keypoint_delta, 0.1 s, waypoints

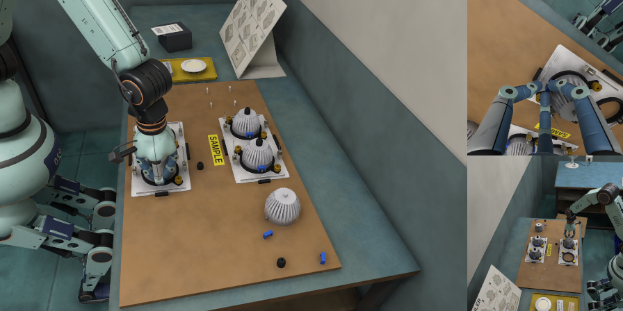R -151 576 530, -1 100 0, -21 0 98, 12, tips 0 -14 147, 12 7 147, -12 7 147. Base. Camera 637, 3 69 73, 100 -4 0

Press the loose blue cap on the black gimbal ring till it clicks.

R500500500497500511502500490t500504500i494497500m505498500 B500500500
